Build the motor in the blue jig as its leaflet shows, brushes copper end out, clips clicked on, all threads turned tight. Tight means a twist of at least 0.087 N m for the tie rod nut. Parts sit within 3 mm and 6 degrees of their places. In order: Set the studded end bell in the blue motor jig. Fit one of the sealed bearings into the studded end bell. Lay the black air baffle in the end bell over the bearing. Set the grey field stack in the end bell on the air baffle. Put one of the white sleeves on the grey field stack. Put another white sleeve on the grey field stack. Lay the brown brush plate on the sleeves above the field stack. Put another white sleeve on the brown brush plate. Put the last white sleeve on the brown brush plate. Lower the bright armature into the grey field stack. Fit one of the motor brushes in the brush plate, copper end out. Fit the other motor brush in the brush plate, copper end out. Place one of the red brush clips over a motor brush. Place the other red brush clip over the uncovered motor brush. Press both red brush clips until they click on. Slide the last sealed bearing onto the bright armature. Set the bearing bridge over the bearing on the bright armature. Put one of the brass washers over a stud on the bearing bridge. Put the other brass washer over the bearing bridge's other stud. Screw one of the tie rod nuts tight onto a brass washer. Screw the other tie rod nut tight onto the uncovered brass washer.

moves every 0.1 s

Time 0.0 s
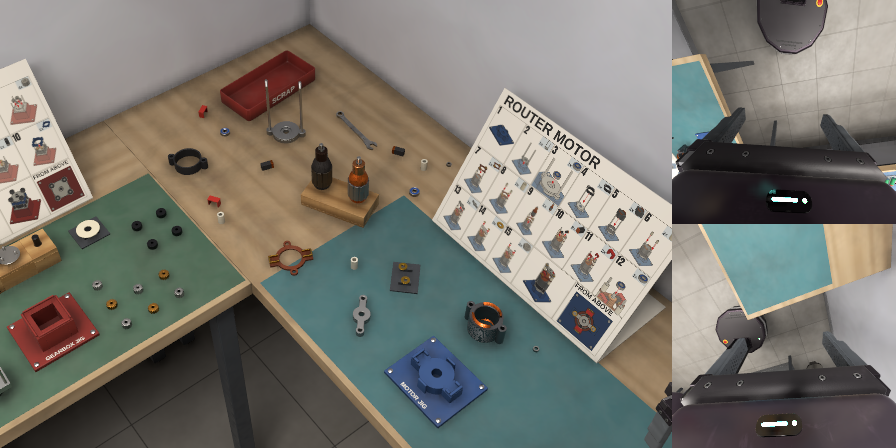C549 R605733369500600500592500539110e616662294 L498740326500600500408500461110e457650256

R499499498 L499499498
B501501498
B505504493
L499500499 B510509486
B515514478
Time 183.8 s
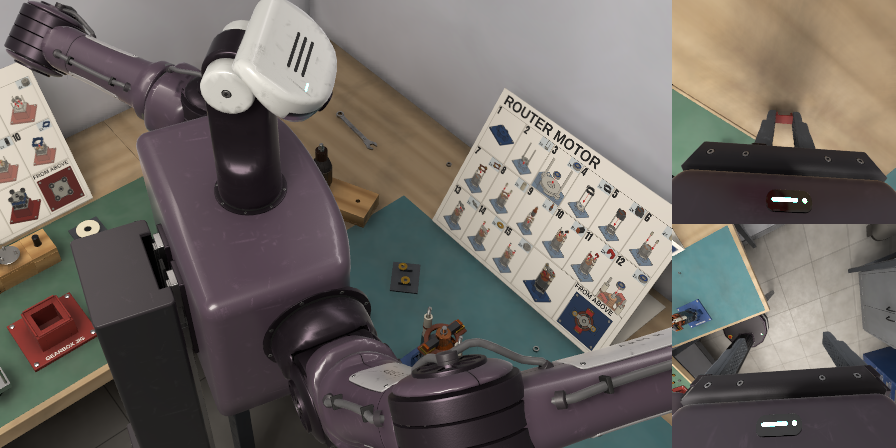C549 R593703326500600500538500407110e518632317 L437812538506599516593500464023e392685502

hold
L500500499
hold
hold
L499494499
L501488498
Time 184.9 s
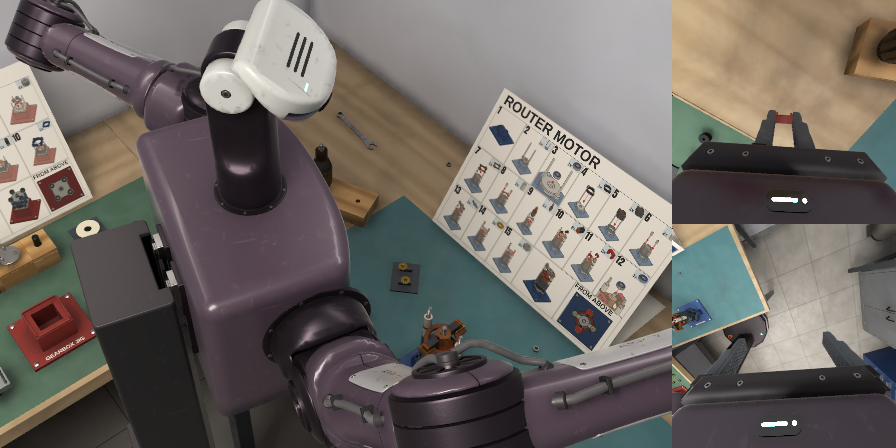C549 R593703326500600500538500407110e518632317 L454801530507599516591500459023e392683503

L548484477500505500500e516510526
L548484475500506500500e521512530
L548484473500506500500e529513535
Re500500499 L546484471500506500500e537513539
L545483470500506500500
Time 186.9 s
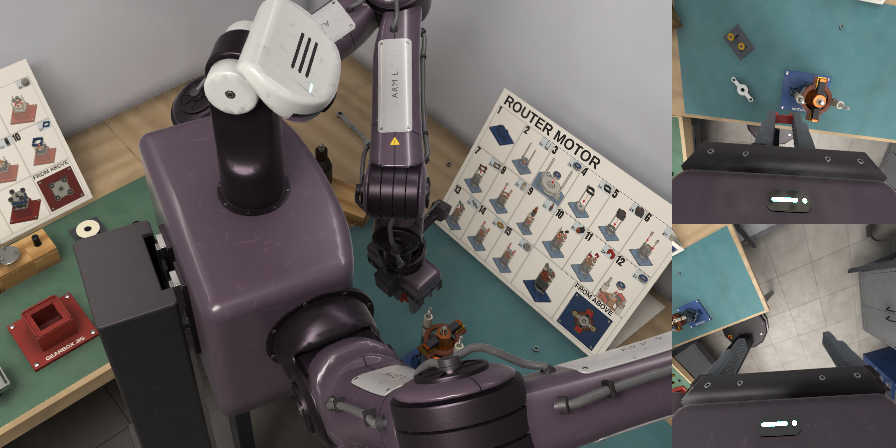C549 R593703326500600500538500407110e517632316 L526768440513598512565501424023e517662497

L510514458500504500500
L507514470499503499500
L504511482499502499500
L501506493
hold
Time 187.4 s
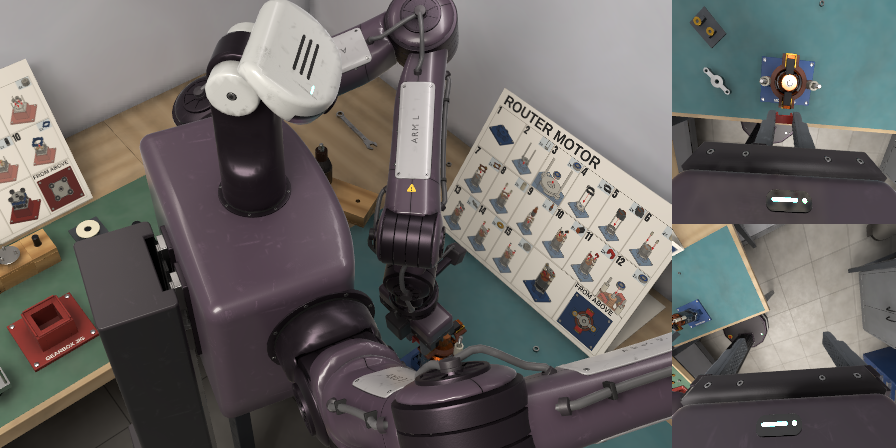C549 R593703326500600500538500407110e517632316 L530774428514598511562500421023e526668483

hold
hold
hold
hold
hold
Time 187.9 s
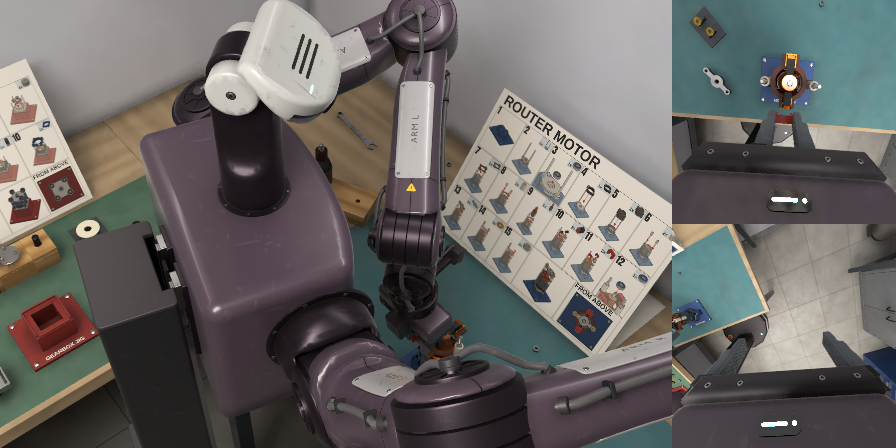C549 R593703326500600500538500407110e517632316 L530774428514598511562500421023e526668483

L498499502
hold
hold
hold
hold
L504501502500501500500
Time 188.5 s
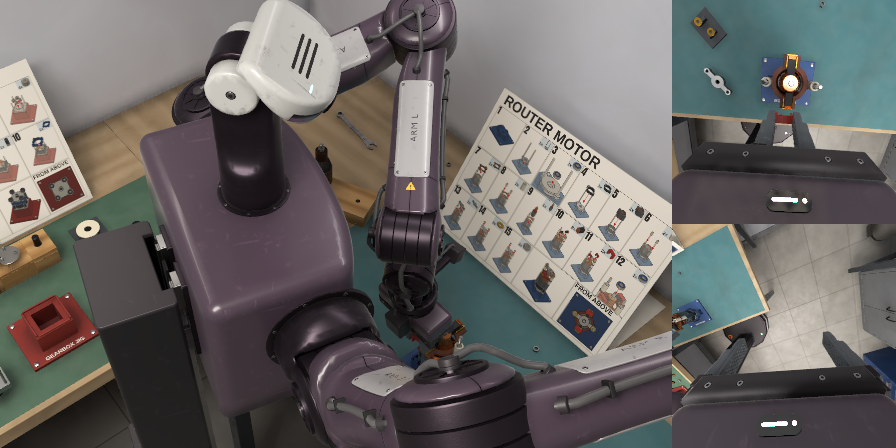C549 R593703326500600500538500407110e517632316 L529774428514598511562500421023e525667483

L509502505
L509503505
L505503504
L502502502
hold
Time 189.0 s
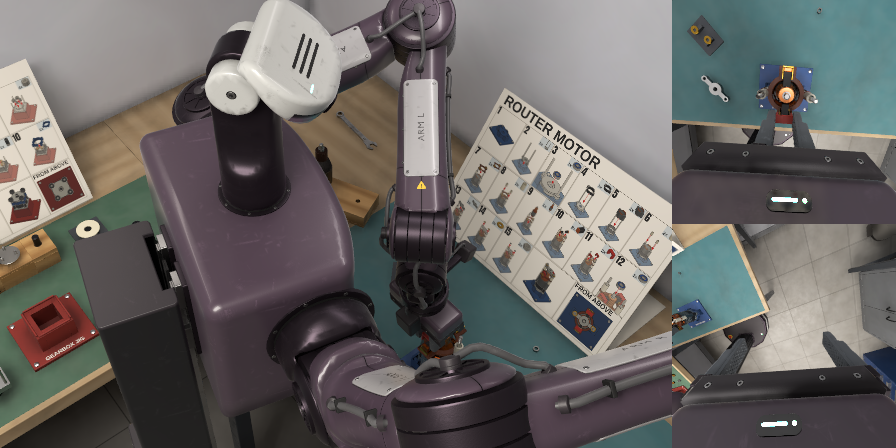C549 R593703326500600500538500407110e517632316 L534776430514598511561500421023e525668485

hold
hold
hold
L498502500
L498504500
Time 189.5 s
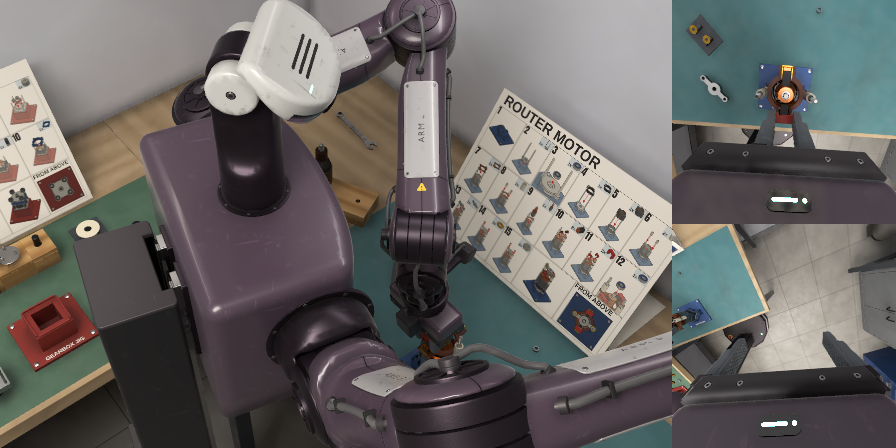C549 R593703326500600500538500407110e517632316 L534776430514598511561500421023e525669484

L498505501
L498505501499500500500
L498505501
L499505501
L499503500
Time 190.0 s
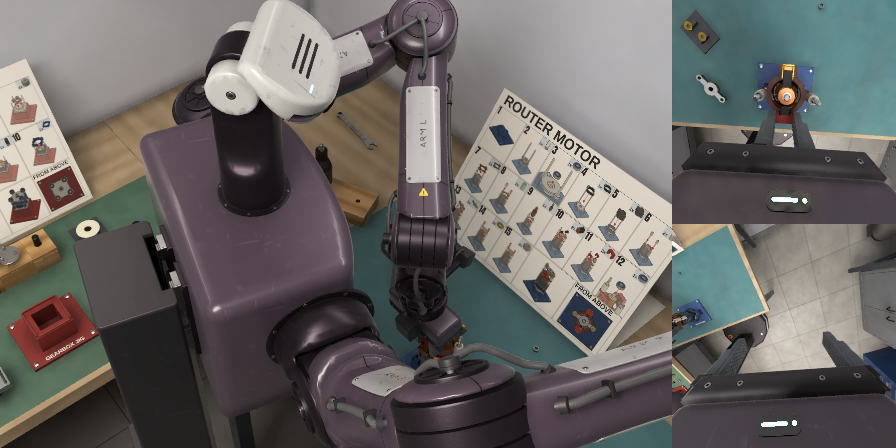C549 R593703326500600500538500407110e517632316 L534779430514599510561500421023e526671484

hold
hold
L498499500500500500510
hold
hold
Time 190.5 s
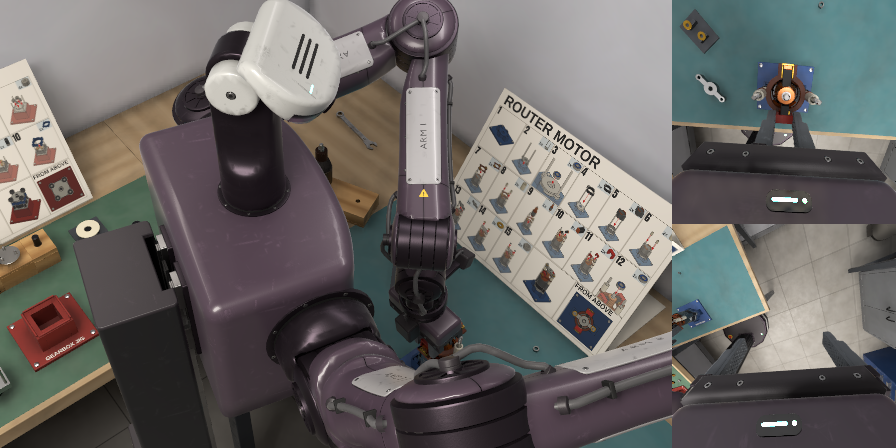C549 R593703326500600500538500407110e517632316 L533779430513599510561500421025e526671484

hold
hold
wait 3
L499496501
L499491502
L498484505
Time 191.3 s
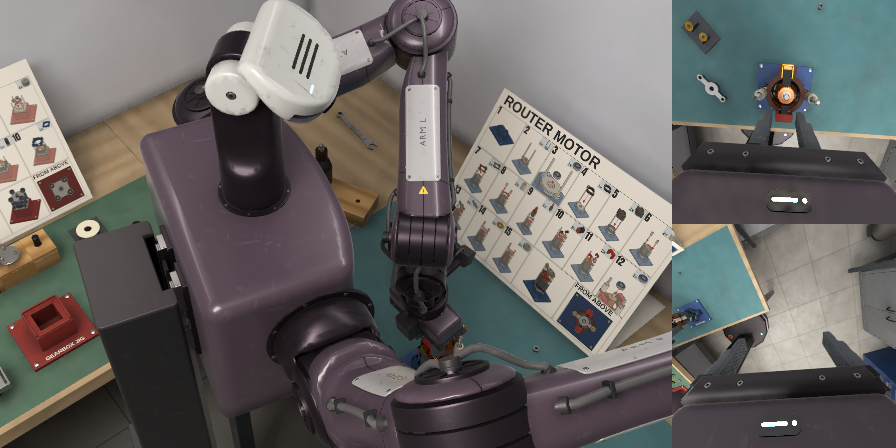C549 R593703326500600500538500407110e517632316 L534778430513599510561500421033e526670485

L496478510500501500500e490482511
L494476521500503500500e484480522
L491476532500504500500
L488482544500505500500
L487488551500506500509
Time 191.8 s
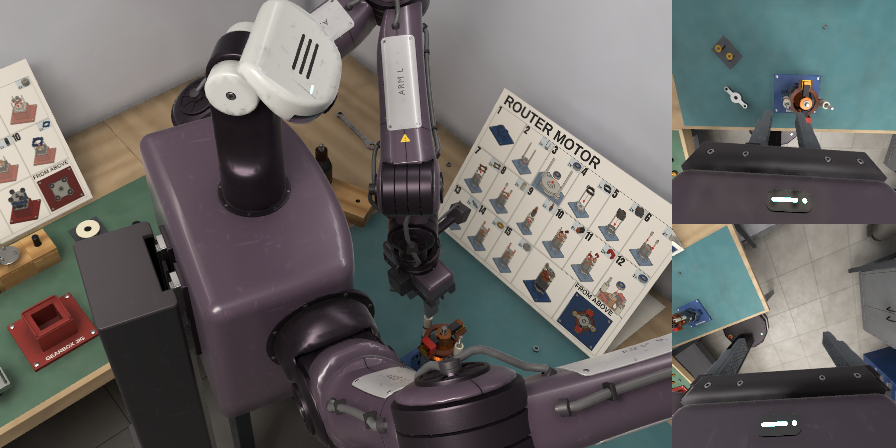C549 R593703326500600500538501407110e517632316 L530766444514599509556500417033e515660501

L486494553500506500500
L485499554501506500500e452500546
L484501554501506500500e445504543
L483501553500506500500e437510541
L482501553500507500500
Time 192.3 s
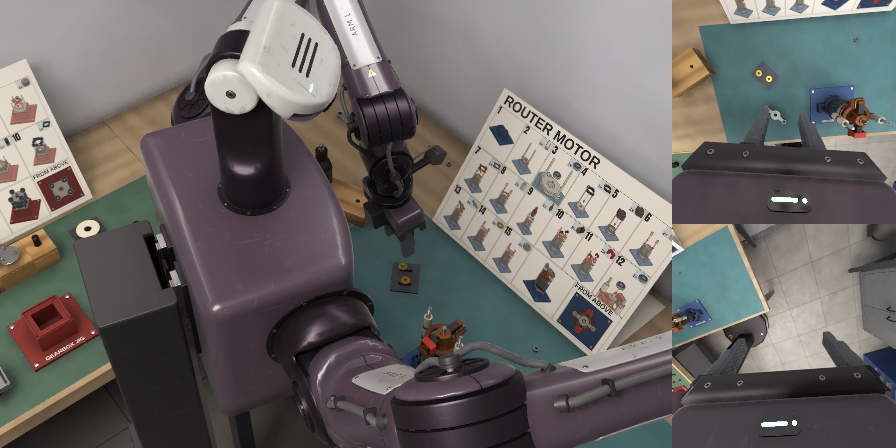C549 R593703326500600500538501407110e517632316 L523765473515599507546500411042e485662527

L481501553501507500500
L480502553501507500500
L479502553501507500500
L478502552500506500500
L478501550500506500500
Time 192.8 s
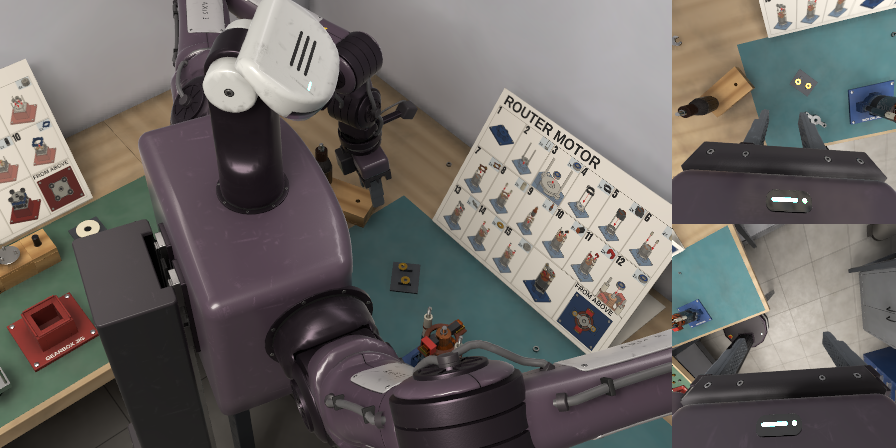C549 R593703326500600500538500407110e518632316 L513766502516599505534499406042e441683537

L478502545501506500500
L479502540501506500500e461528483
L479501540501505501500e468510484
L474501544501506501500e468504482
L471501547501506500500e469500481
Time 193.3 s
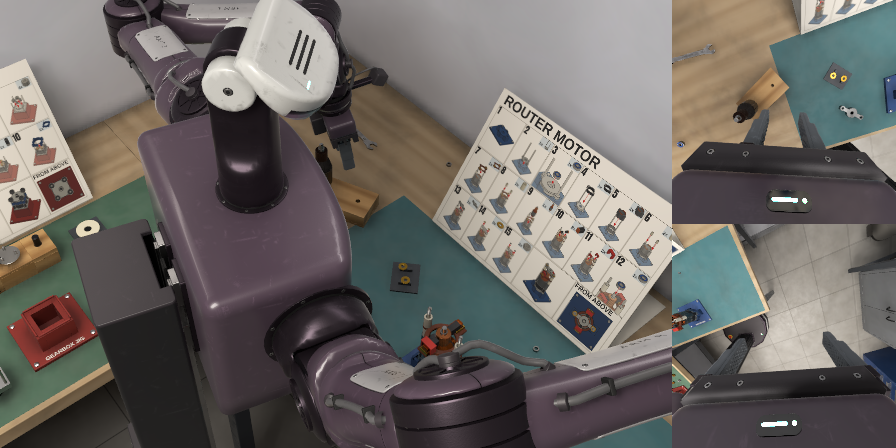C549 R593703326500600500538500407110e518632316 L501767526517599503523499403042e417698527

L468501547501506500500e475495483
L468501546501507500500e480488486
L467503545501507500500e486483490
L466507542500507500500e489480492
L466511540500507500500e494479494
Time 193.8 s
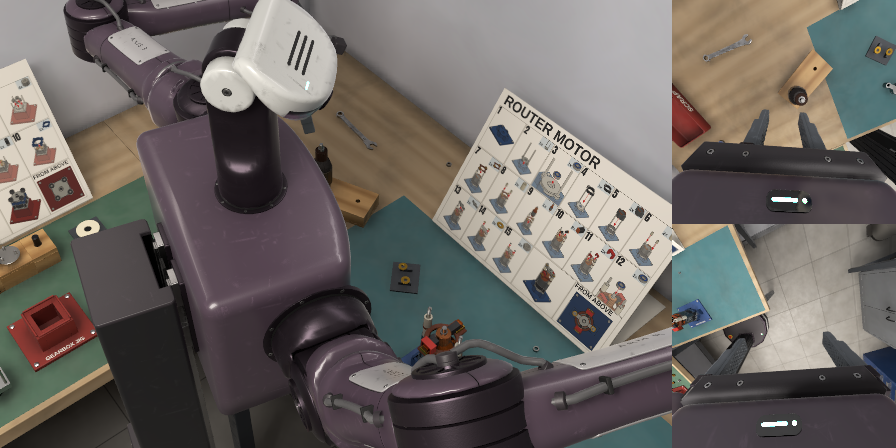C549 R593702327500600500538500407110e518632316 L484770551517599501510499401042e406691520

L466516539501507500500e498484498
L465520537501506500500e500493500
L464522536501506500500e503496503
L463524534501506500500e505499505
L464523533500506500500e510500509
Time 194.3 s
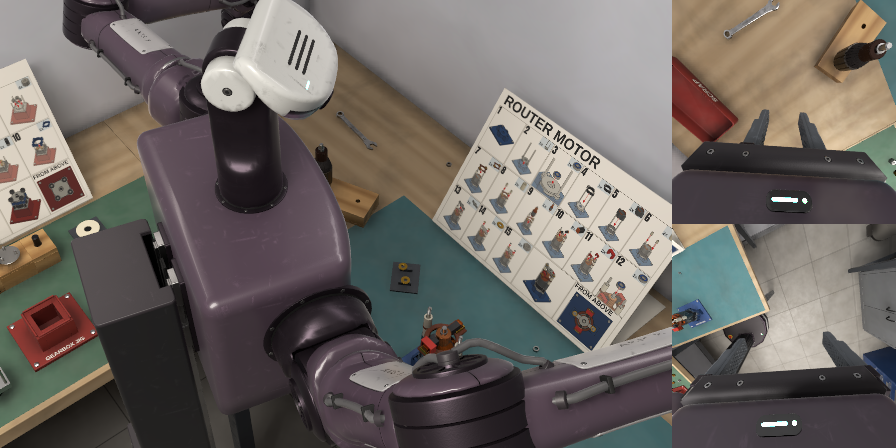C549 R593702327500600500538500407110e518632316 L465781572517599499498500400042e407687520

L463523532500506500500e512502511
L463523532501506500500
L462523532501506500500
L461523532500505500500
L461523531500505500500
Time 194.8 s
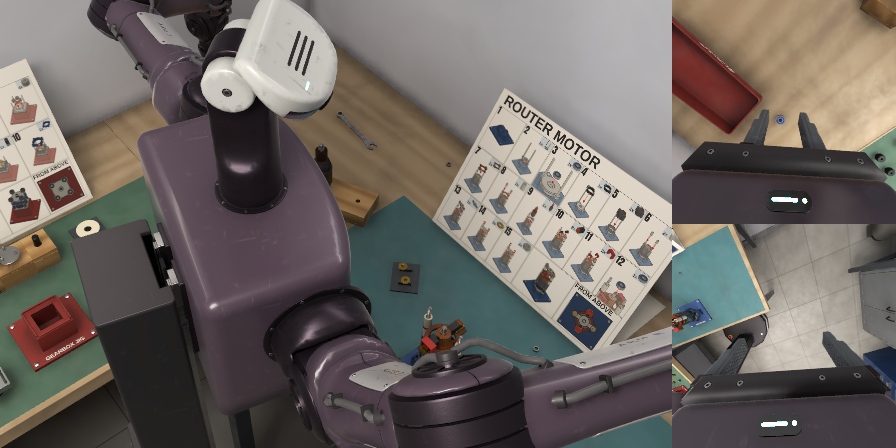C549 R593702327500600500538500407110e518632316 L444794591518598497487499401042e418689528

L464521529501505500500
L471515524502504500500
L477511518502503500500
L479510515501502500500
L483508511500502501500
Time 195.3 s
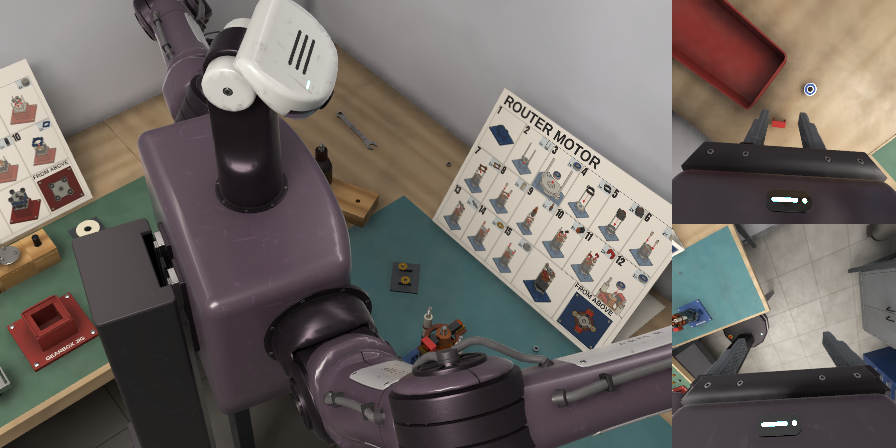C549 R593702327500600500538500407110e518632316 L429803604517598496479500402042e432697535

L489506508
L492504505501501500500
L494503501
hold
hold
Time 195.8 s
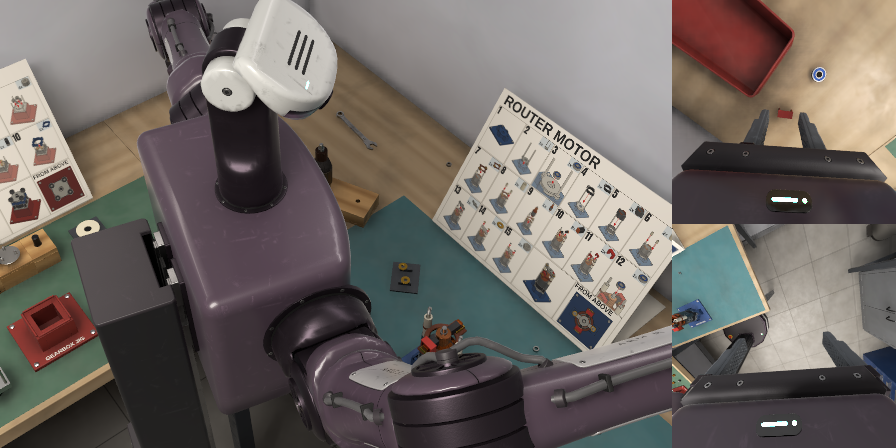C549 R593702327500600500538500407110e518632316 L425806607516599496477500403042e434704534

hold
hold
hold
L500498498
L500498497
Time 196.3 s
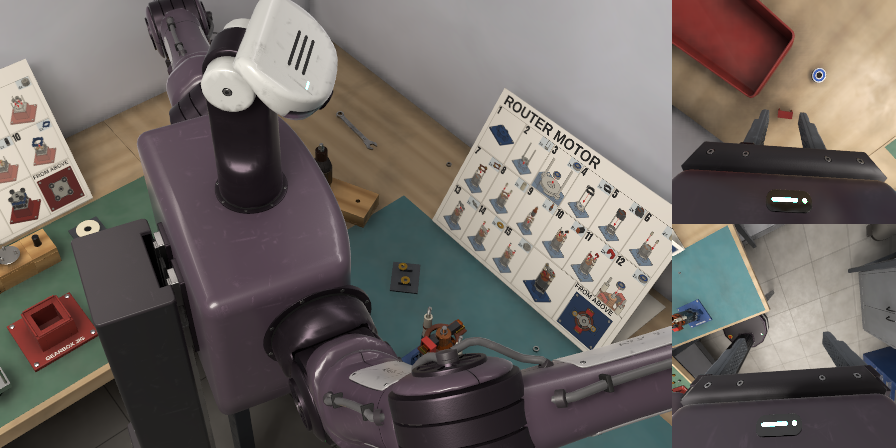C549 R593702327500600500538500407110e518632316 L426806607517599496477500403042e434703534

hold
hold
hold
L500502499500501499500
L500507499500502499500
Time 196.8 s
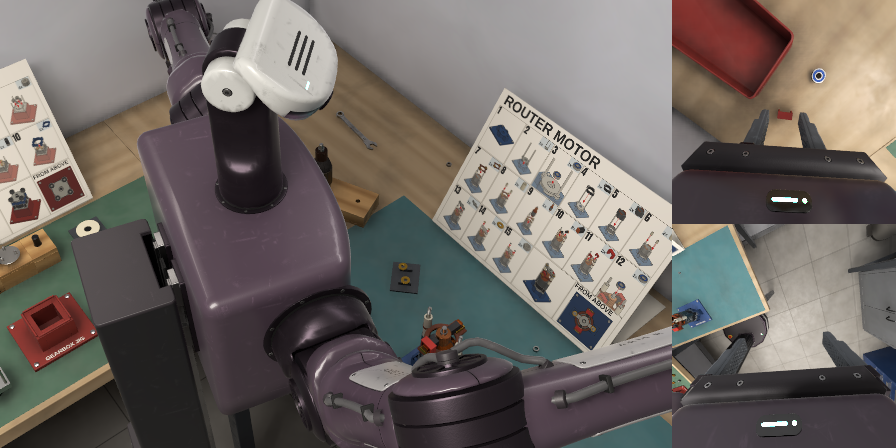C549 R593702327500600500538500407110e518632316 L426807607517598496476500403042e434703534

L498511498500502500500
L499513498500502500500
L499511498500502500500
L499507498
L499502499
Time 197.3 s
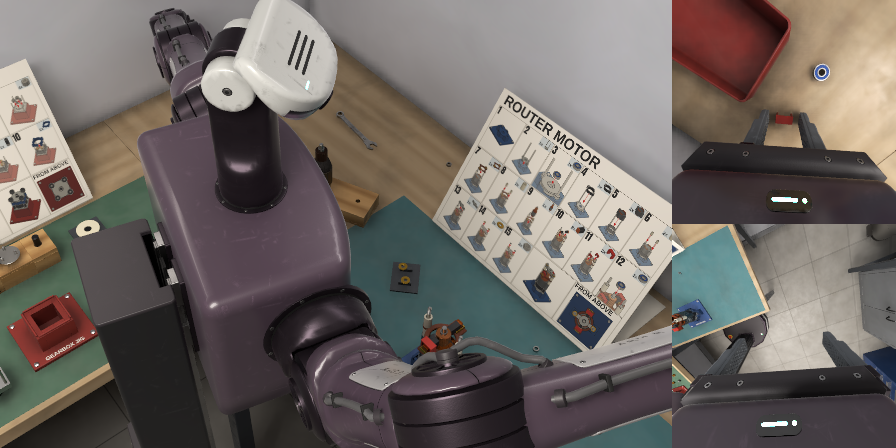C549 R593702327500600500538500407110e518632316 L426812606517598495473500404042e436715532

hold
hold
L500499498500500500460
L500499498500500500460
L500499499500500500460
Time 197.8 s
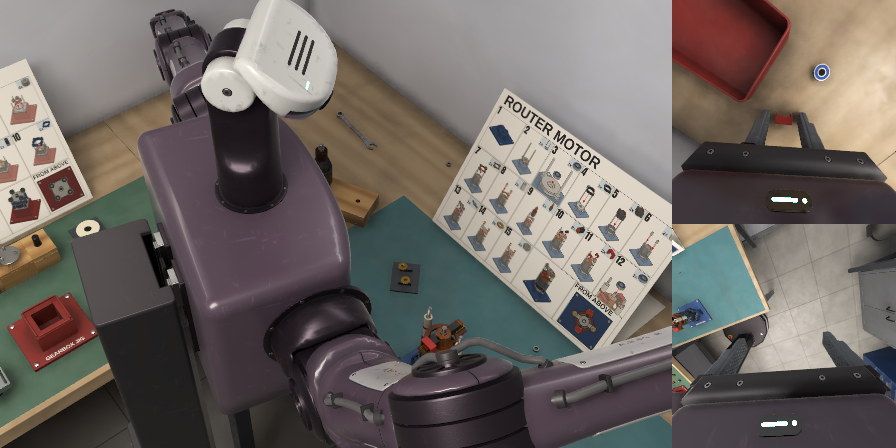C549 R593702327500600500538500407110e518632316 L425813606517598495473500404040e436716531

L499499499500500500460
hold
hold
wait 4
L501494499
L502489499
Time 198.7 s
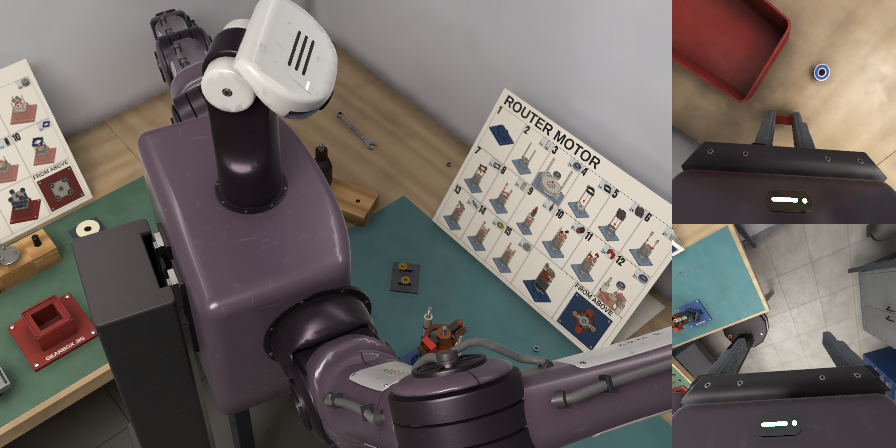C549 R593702327500600500538500407110e518632316 L426812606517598495473499404023e436715532

L503488498
L504491496
L505492496
L505492496500499500500
L504492498501498500500
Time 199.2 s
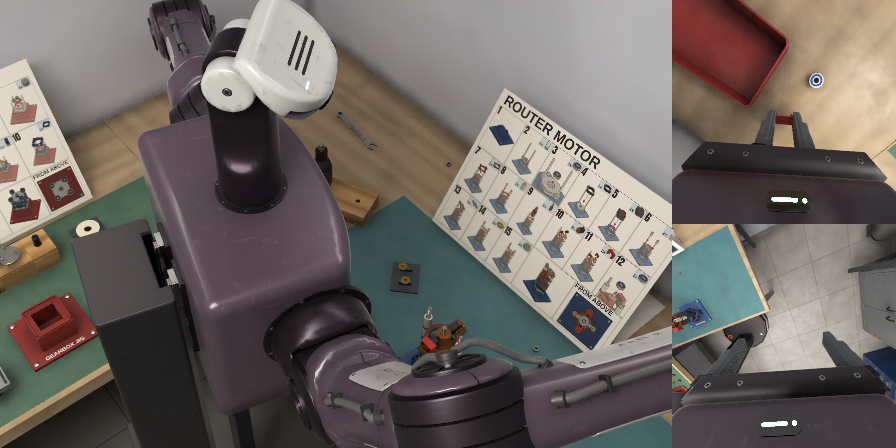C549 R593702327500600500538500407110e518632316 L428807605517598495474500404023e435703535

L503492500
L505492496500499500500
L511492492500499500500
L517492490500498500500
L519492489499498500500
